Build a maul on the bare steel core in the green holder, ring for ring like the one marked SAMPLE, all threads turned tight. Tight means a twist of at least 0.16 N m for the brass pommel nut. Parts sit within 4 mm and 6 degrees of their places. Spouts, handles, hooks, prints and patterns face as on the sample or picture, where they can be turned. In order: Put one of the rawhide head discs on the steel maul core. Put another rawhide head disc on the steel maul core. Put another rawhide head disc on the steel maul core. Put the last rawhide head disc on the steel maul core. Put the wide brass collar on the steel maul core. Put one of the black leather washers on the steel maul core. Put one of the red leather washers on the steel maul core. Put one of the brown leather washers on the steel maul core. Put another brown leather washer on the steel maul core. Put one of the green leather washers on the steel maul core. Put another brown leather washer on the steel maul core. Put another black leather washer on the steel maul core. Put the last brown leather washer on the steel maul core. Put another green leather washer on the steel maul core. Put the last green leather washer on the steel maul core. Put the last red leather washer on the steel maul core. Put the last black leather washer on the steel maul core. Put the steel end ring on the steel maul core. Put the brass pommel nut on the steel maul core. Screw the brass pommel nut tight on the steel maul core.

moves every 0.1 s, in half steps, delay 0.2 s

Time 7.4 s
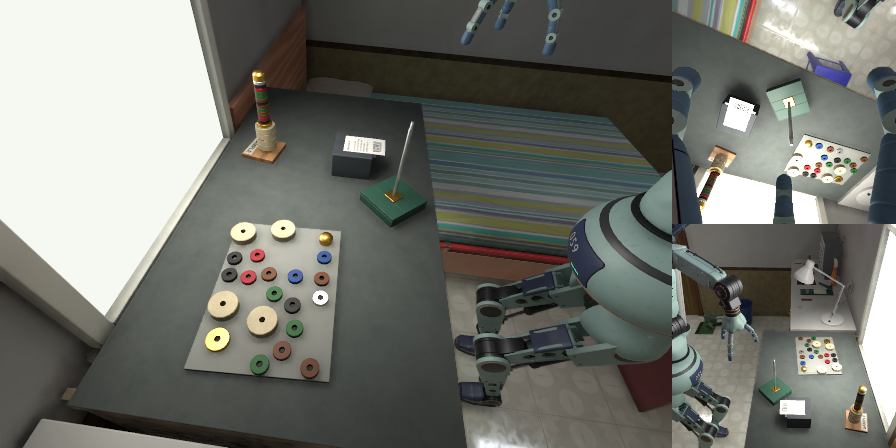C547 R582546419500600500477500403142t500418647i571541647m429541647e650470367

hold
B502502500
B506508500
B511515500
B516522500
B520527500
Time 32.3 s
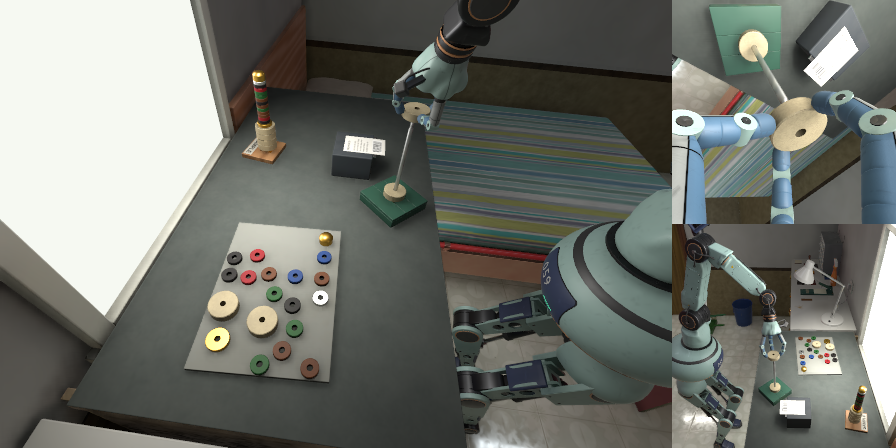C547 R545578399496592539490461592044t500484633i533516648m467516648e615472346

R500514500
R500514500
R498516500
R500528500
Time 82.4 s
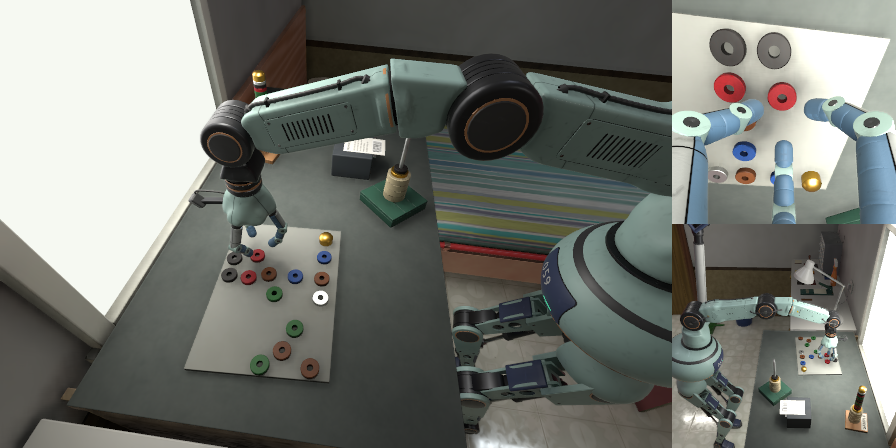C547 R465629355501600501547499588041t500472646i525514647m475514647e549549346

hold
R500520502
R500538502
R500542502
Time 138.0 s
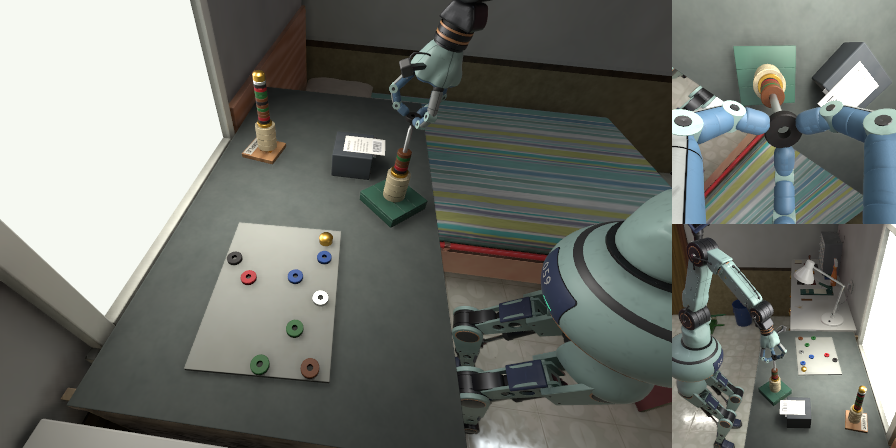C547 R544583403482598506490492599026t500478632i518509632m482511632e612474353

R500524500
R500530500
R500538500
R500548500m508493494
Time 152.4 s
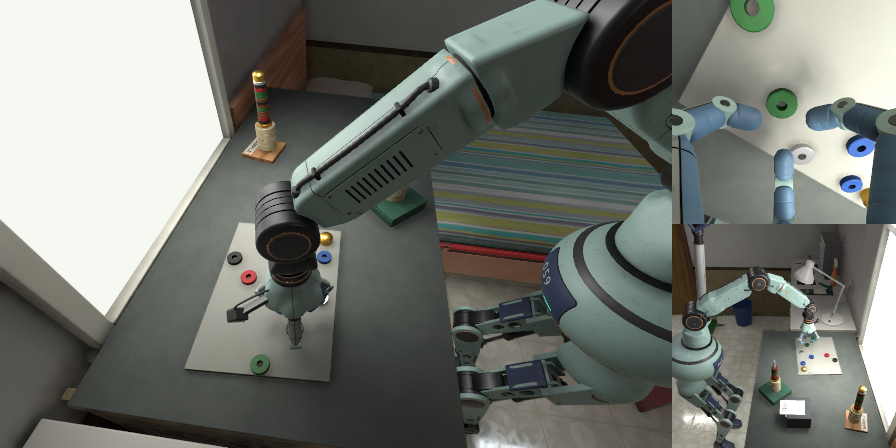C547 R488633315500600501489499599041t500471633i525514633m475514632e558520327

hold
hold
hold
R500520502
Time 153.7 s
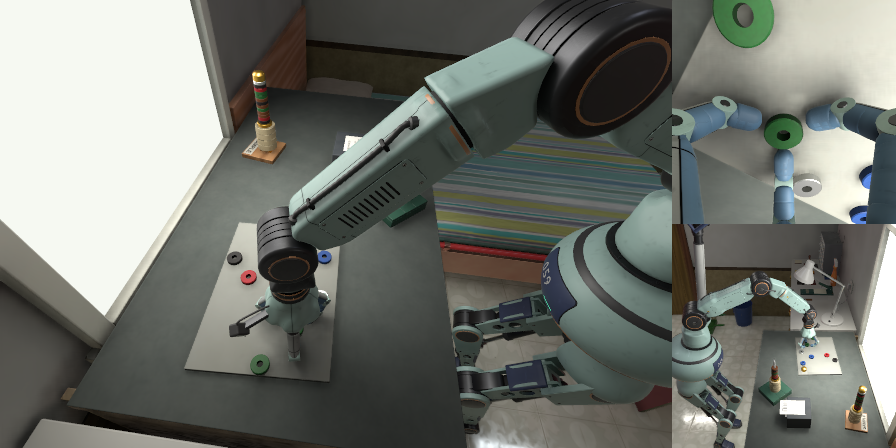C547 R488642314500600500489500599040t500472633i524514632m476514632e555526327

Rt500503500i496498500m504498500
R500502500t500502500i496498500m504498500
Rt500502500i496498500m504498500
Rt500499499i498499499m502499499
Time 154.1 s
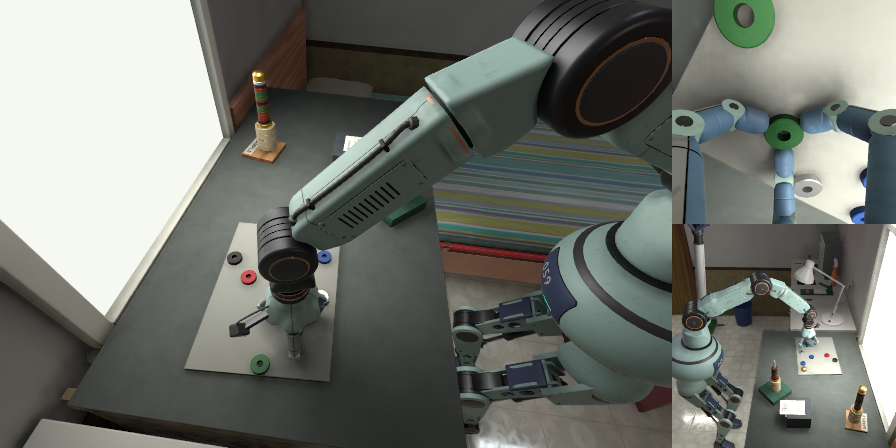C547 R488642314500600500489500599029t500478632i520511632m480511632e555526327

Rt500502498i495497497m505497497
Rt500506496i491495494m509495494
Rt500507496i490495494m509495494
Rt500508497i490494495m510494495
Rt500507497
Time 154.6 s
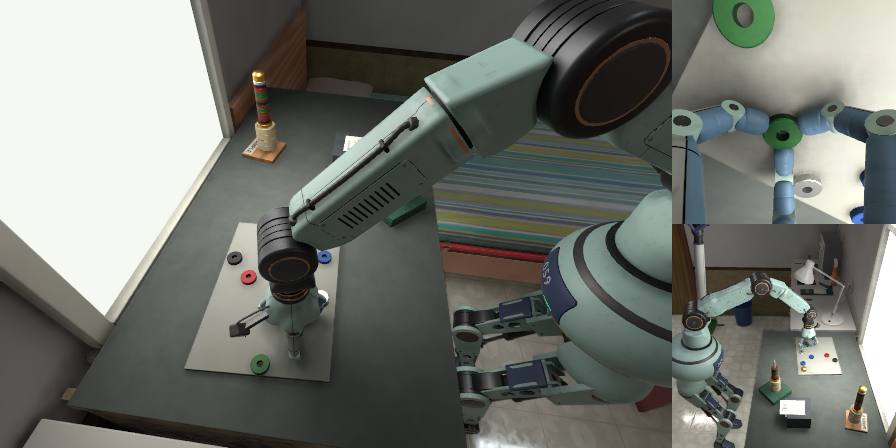C547 R488642314500600500489500599026t500478631i518510631m482510631e555526327

hold
hold
R502482502
R507460507
R516438523
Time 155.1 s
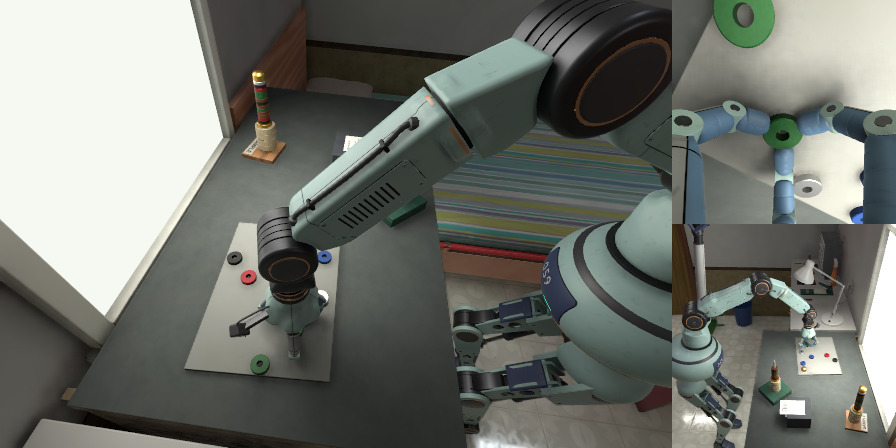C547 R488642314500600500489500599025t500479632i518510632m482510632e555526327

R525428538
R535426553
R542428565
R546432568
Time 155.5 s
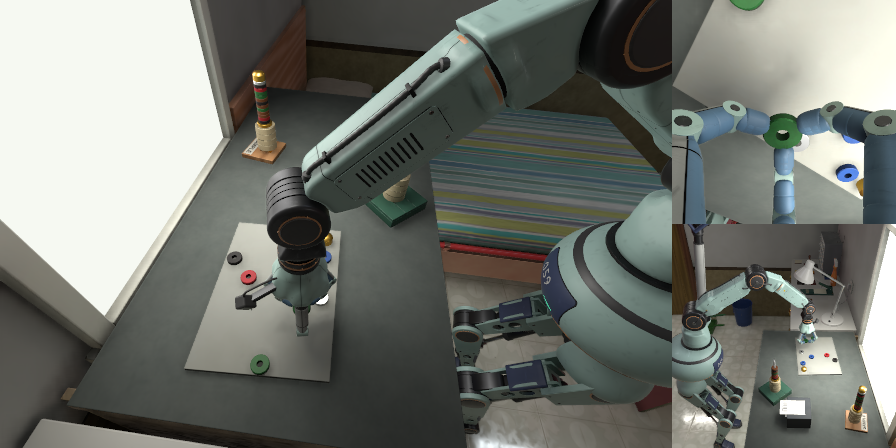C547 R492628321499600500489500599025t500479632i518510632m482510632e560515330

R546436570
R548440572
R549442574
R549444574
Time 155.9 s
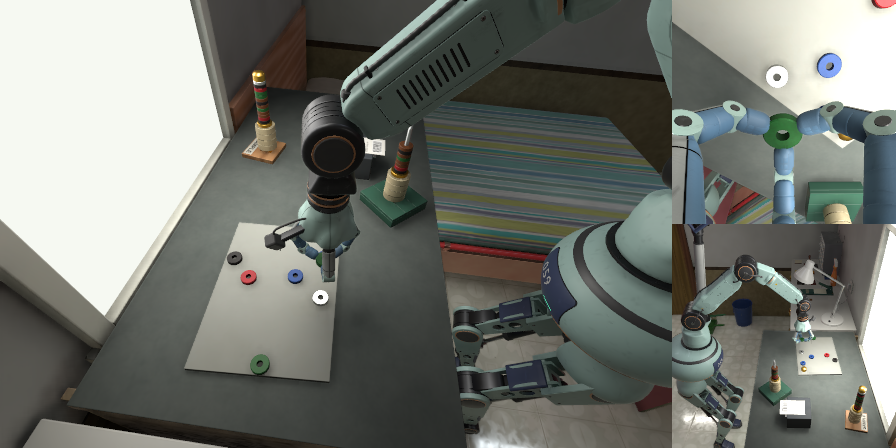C547 R502613336499600500489500599025t500479632i518510632m482510632e571500338

R551446576
R551450576
R551450578
R553452578i491493494m509493494
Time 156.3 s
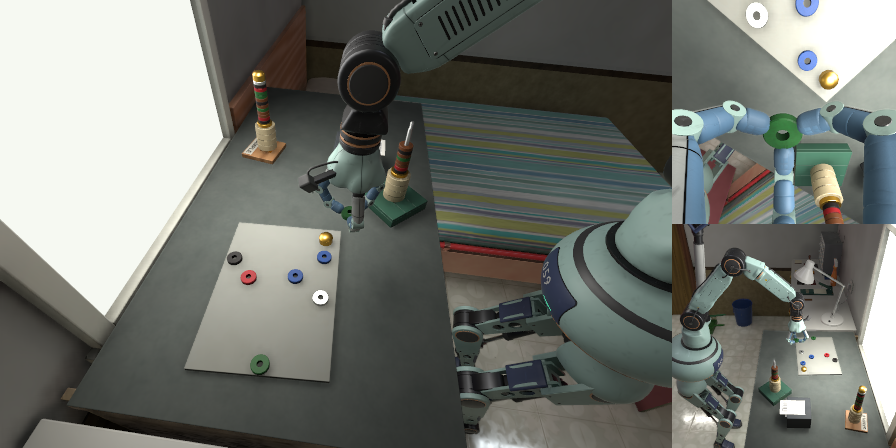C547 R513601353499600500489500599025t500479632i518510632m482510632e582489345

R553454578
R553456580
R553458582
R555464584
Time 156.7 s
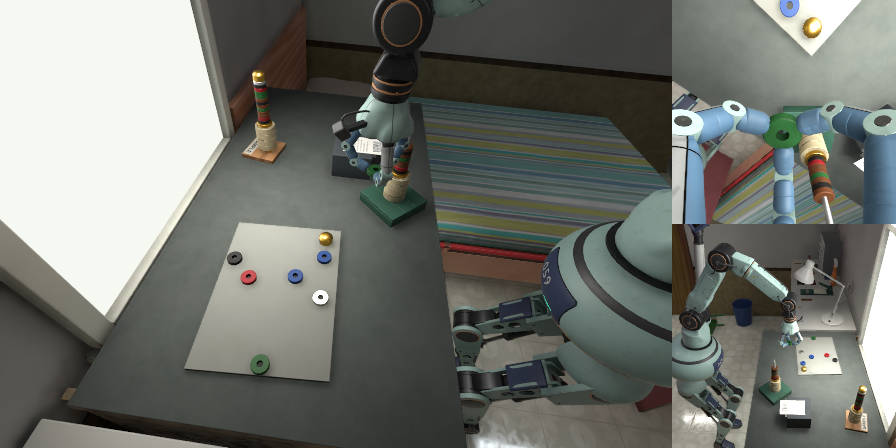C547 R524591371499600500489500599025t500478632i518510632m482510632e594482349

R555466584
R553474582
R551480580
R544490566
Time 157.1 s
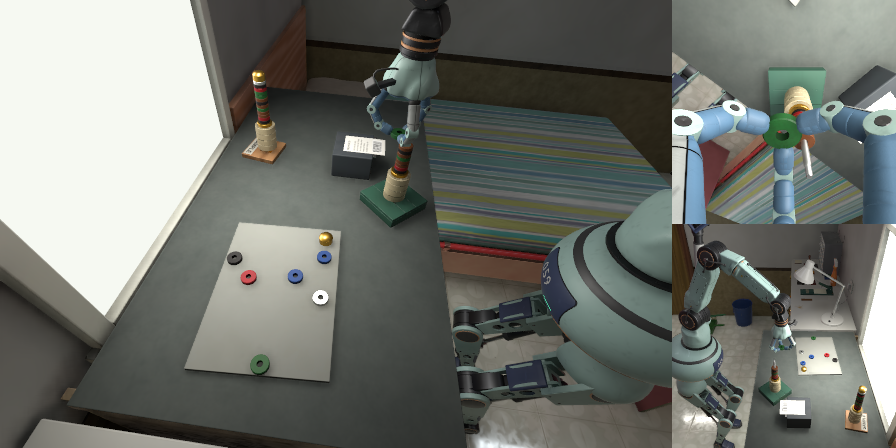C547 R536583389499600500489500599025t500478632i518510632m482510632e602478353

R532498549
R518500527
R505500508
hold
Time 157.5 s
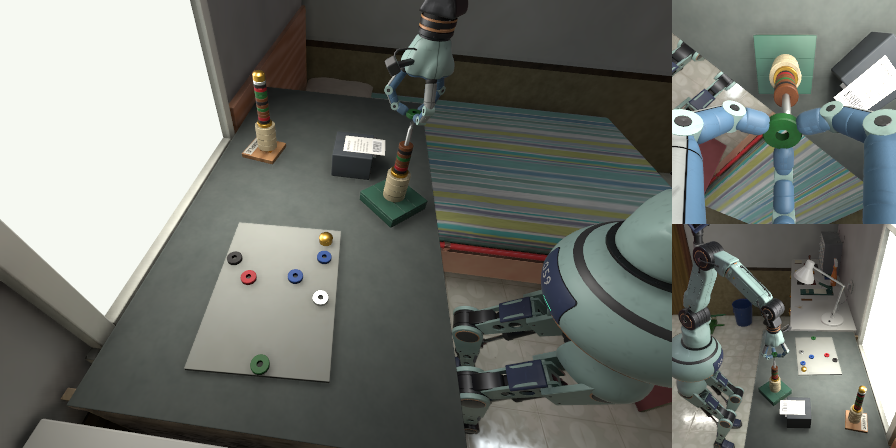C547 R544581403500600500489500599025t500478632i518510632m482510632e605477356

R498500500502500500500
R500500500
hold
R500502500
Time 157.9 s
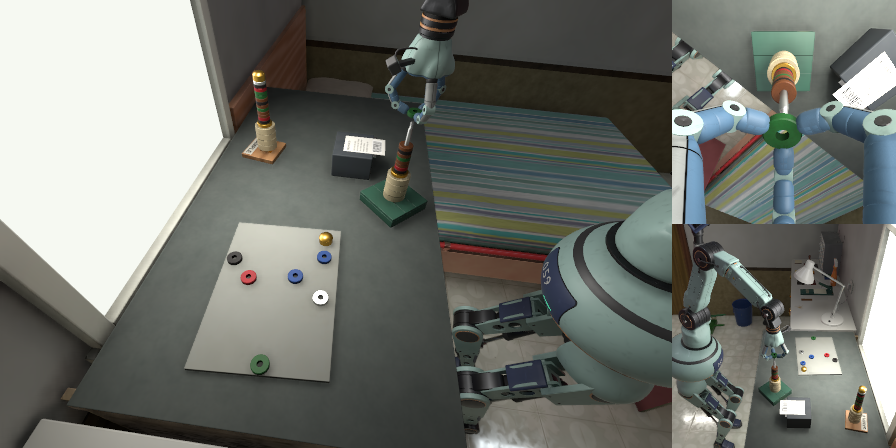C547 R544581403500600501489499599025t500478632i518510632m482510632e606477357

R498510500
R498518502
R498518502
R500514500
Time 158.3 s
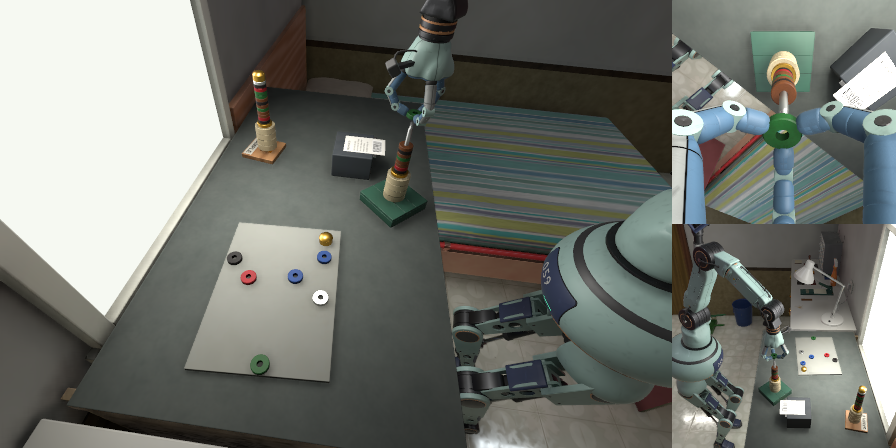C547 R544582403500600501489499599025t500478632i518510632m482510632e605478357

R500514500
R500518500t500507497m509492493
R500524500
R500532500
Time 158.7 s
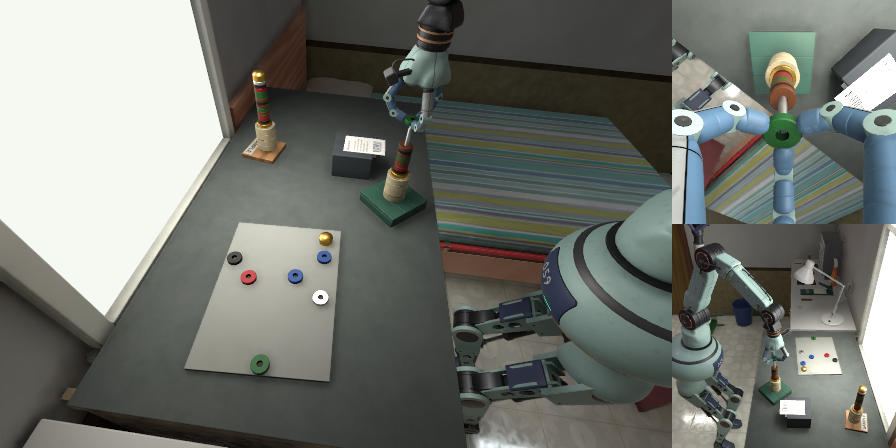C547 R544586403500600501489499599025t500478632i518510632m482510632e604478358

R500540500
R500546500
R500540500
R500528500
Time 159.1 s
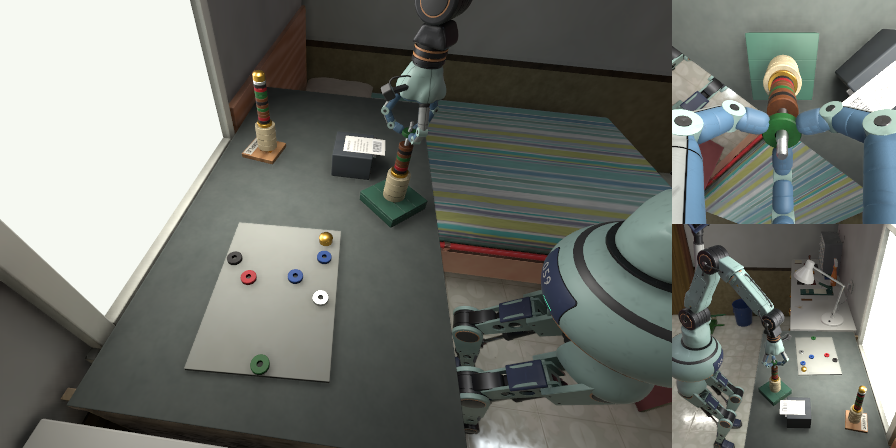C547 R544593403500600501489499599025t500478632i518509632m482509632e601480360

R500514500
R500504500
hold
hold
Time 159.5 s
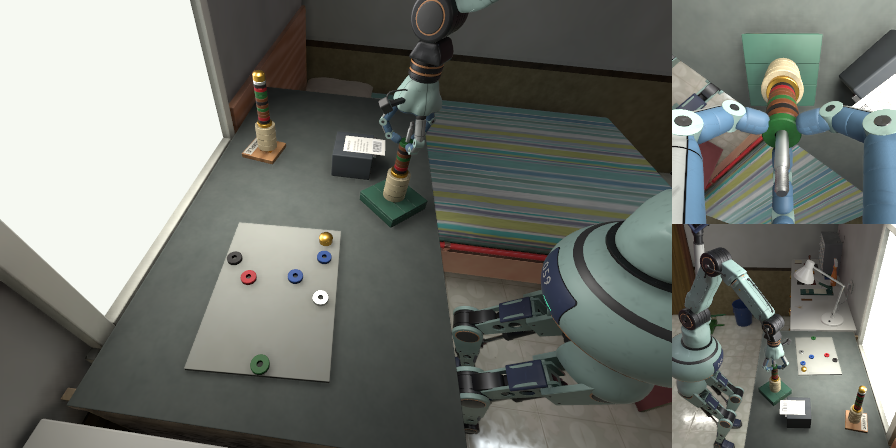C547 R544598403500600501489499599025t500478632i518509632m482509632e598482361

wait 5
Ri492493494m509494494
hold
Rt500507497i493493495
Rt500503499i496497498m504497498
R500500500t500499500i500501500m499500500
R500498500t500497500i502502500m498501500
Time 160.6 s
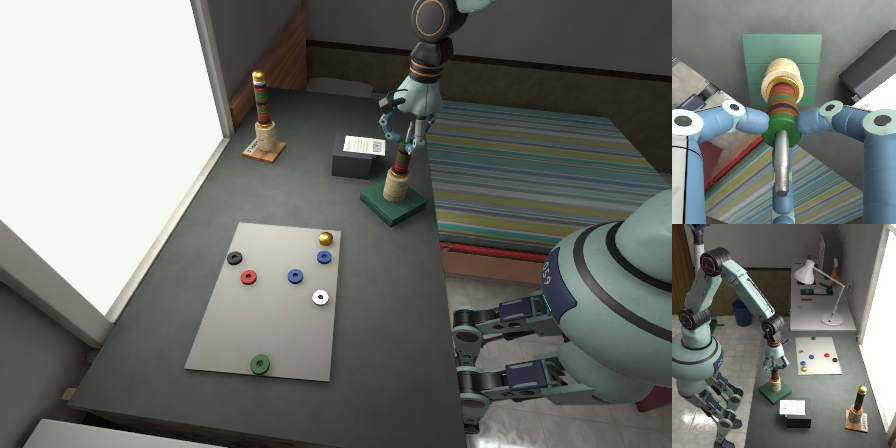C547 R544598403500600501489499599025t500478632i518509632m482509632e598482361

R500496500t500496500i504502500m496502500
R500486498t500494501i506504500m494504500
R501472492t500496500
R495466466t500498500
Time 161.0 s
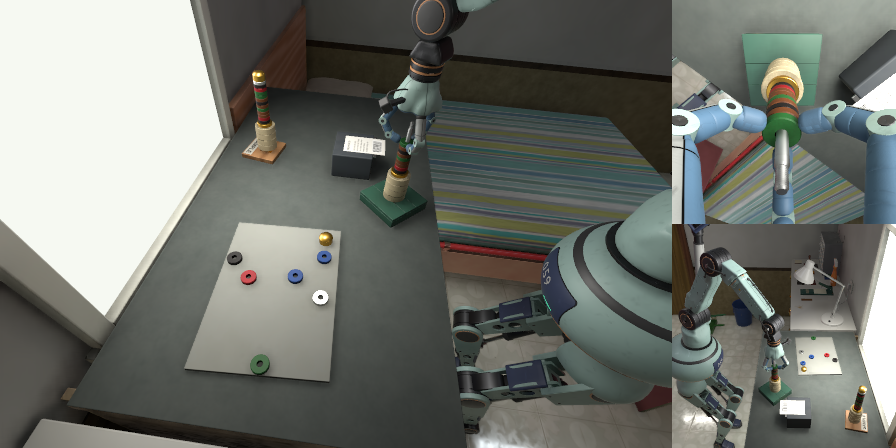C547 R544598403500600501489499599031t500475633i520511632m480510632e599482361

R486472433m499501500
R472488410m500501500
R458504407
R448516408
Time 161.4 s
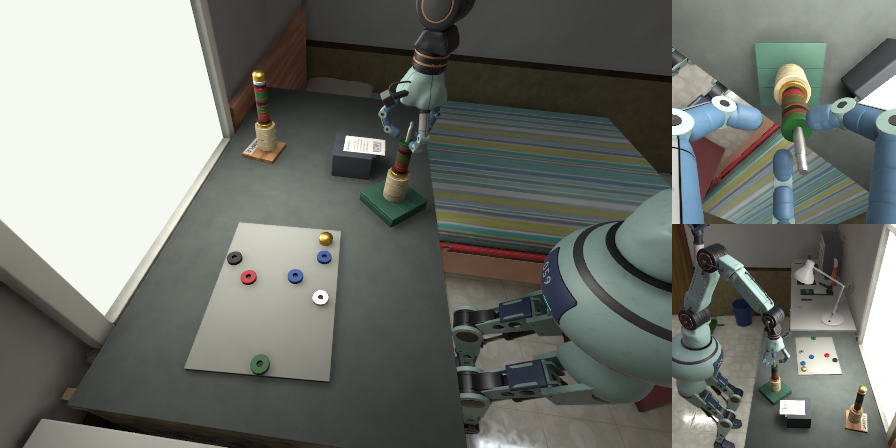C547 R543592395500600501489499599041t500471633i525514632m475513632e602479356

R442522413498500500500
R440526415
R438528413
R438528415
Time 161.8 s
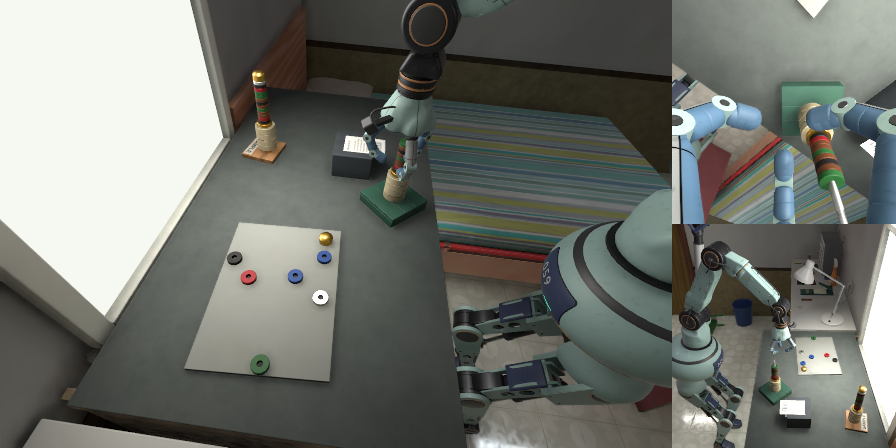C547 R533594375500600501489499599041t500471633i525514632m475514632e598480351

R439530419
R439532421
R435534419
R435536419
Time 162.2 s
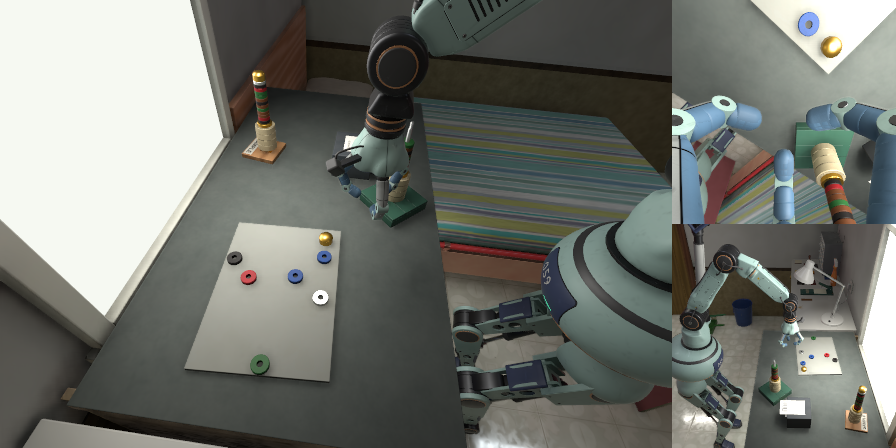C547 R519601356500600501489499599041t500471633i525514632m475514632e588485346

R437536423
R437536425
R435540423
R435542423
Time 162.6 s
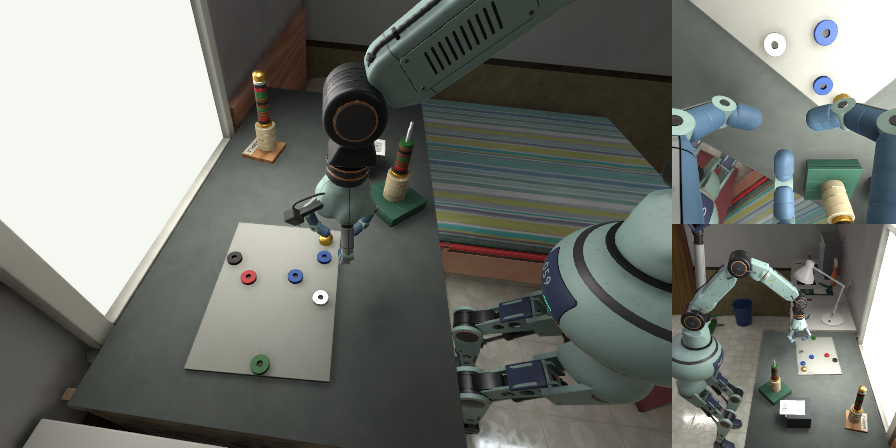C547 R506609338500600501489499599041t500471633i525514632m475514632e576495339

R437542423
R437544425
R438548427
R440550429
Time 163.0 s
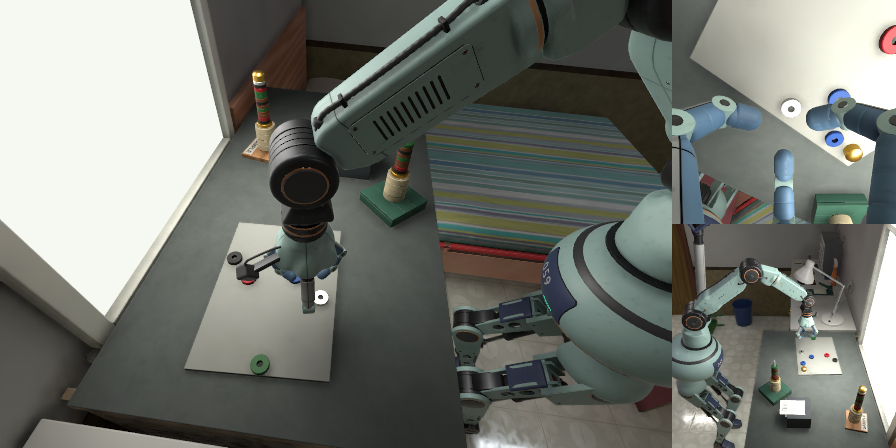C547 R492617320500600501489499599041t500471633i525514632m475514632e564508331

R444552433
R457546443
R468538459
R482522479
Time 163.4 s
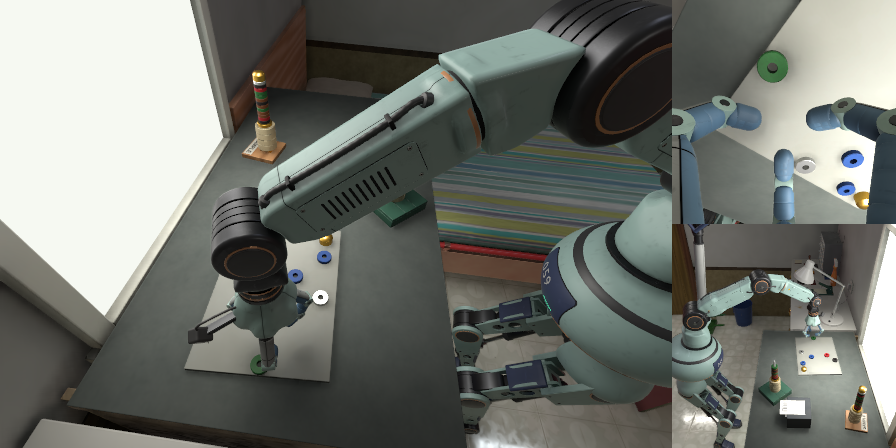C547 R479628304501600501489499599041t500471633i525514632m475514632e555528322

R493510493
hold
hold
R500520500
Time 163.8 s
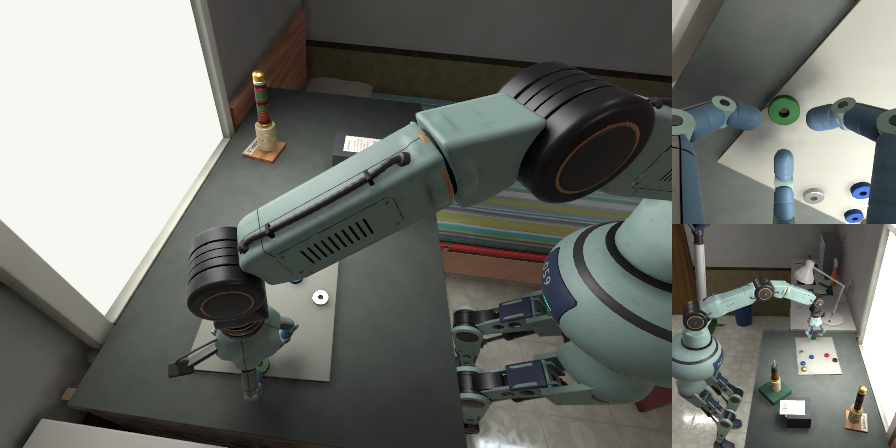C547 R475634298500600501489499599041t500471633i525514632m475514632e553538318

R500540500
R500544500
R498532500
R500518500
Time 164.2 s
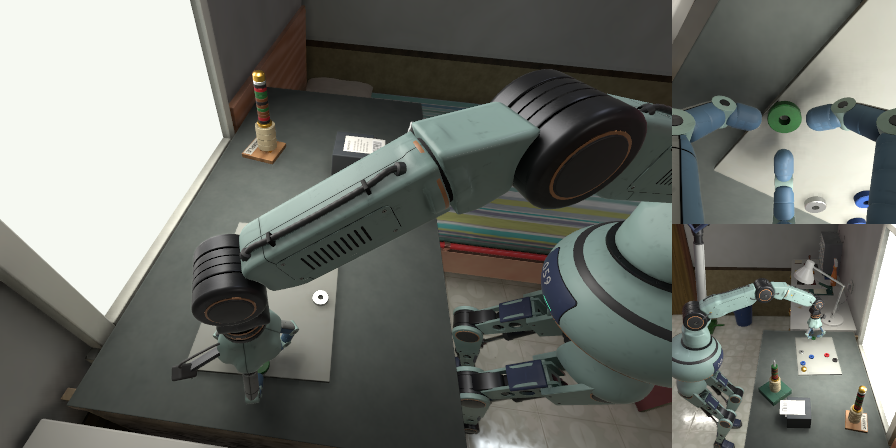C547 R475638298500600501489499599041t500471633i525514632m475514632e552541318

hold
Ri500500501
R500502500m500500501
Rt500506500i496498501m504498501
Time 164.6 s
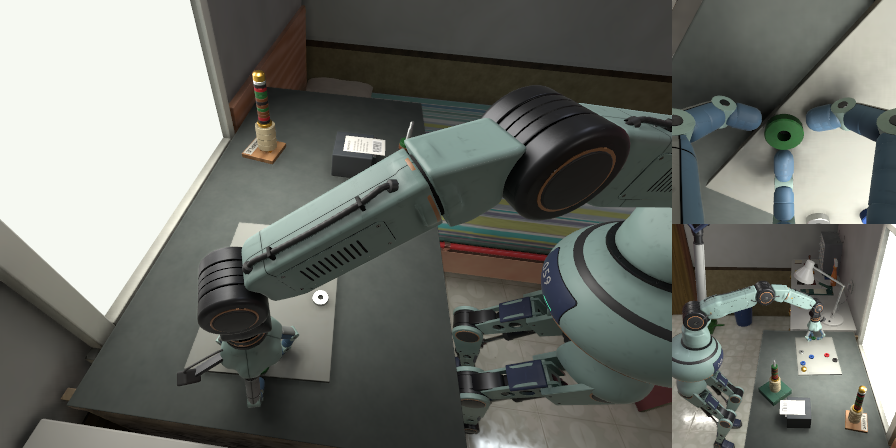C547 R475642298500600501489499599041t500471633i524514632m475514632e551543318

hold
hold
Rt500503500i496498500m504498500
Rt500503500i496498500m504498500
hold
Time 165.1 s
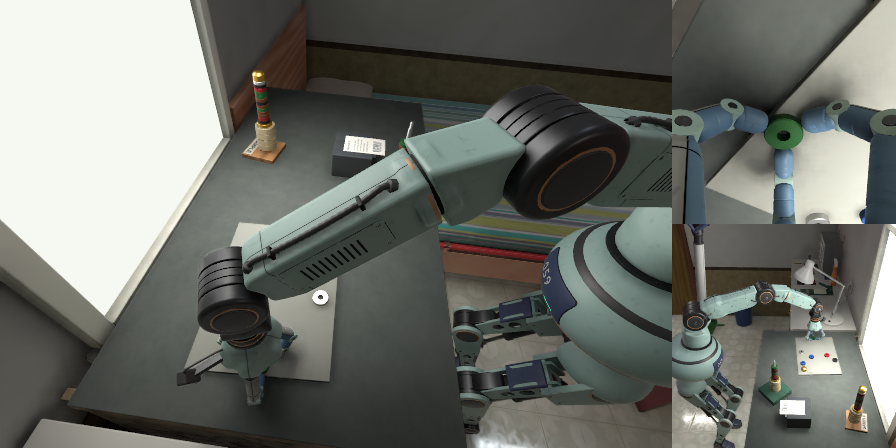C547 R475642298500600501489499599032t500477633i521512632m479512632e551543318

Rt500500499i499499500m501499500
Rt500503497i495497497m505497497
Rt500506496i491495495m509495495
Rt500507496i490494494m510494494
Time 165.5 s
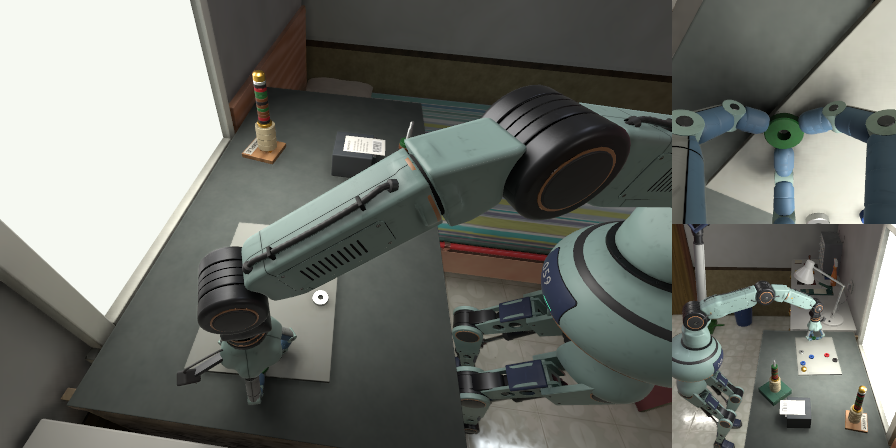C547 R475642298500600501489499599028t500478633i519511632m481511632e551543318

Ri491495495m509495495
hold
hold
R502480504
R507458511
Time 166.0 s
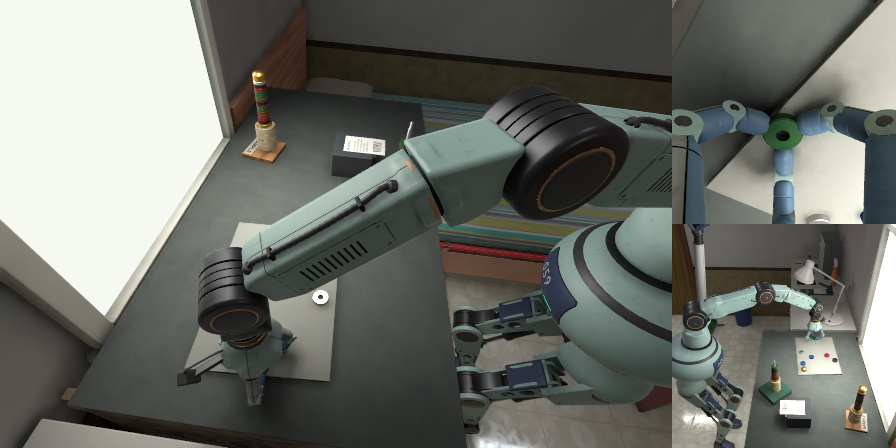C547 R475642298500600501489499599026t500478632i518510631m482510631e551543318

R521438528
R532428545
R541428561
R548432572
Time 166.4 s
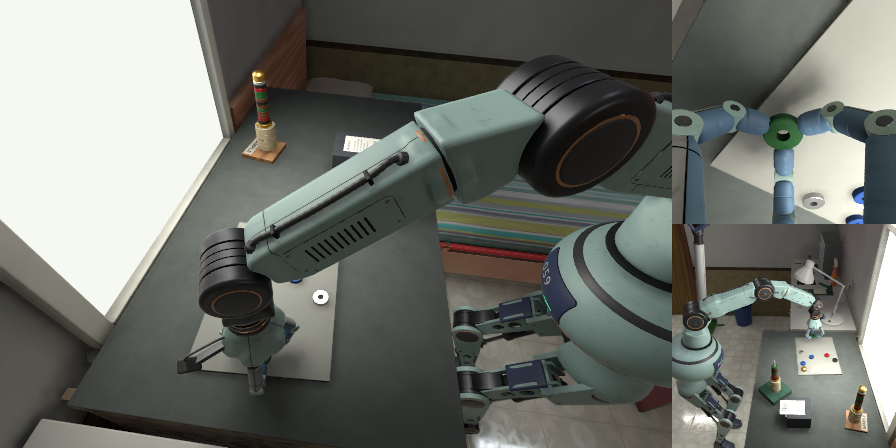C547 R477634301499600501489499599026t500479632i518510631m482510631e553534320

R553438576500500498500
R555442576
R555446580
R553448580
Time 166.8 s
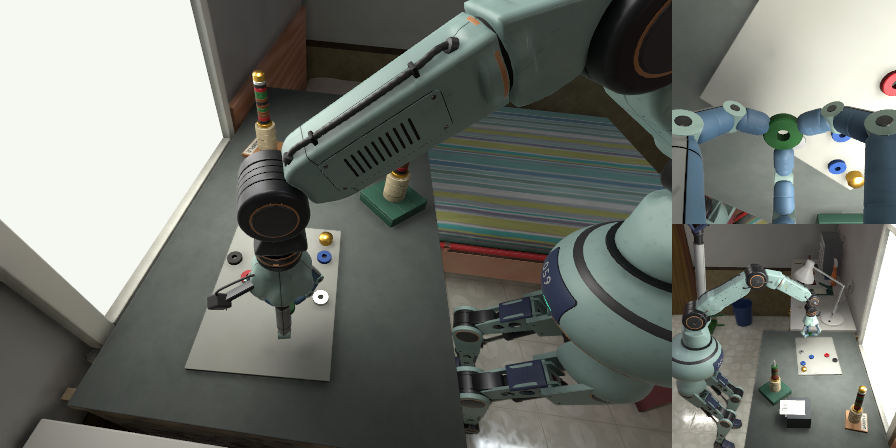C547 R487619316499600500489500599026t500479632i518510631m482510631e562513329

R555448582
R557450581
R557454581
R555454584
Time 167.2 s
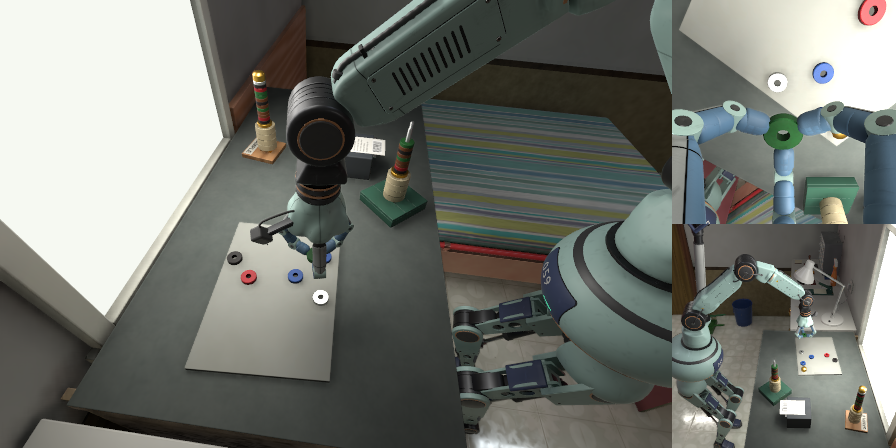C547 R499608334499600500489500599026t500479632i518510631m482510631e572498338

R555456582
R557456583
R557460583
R560460585
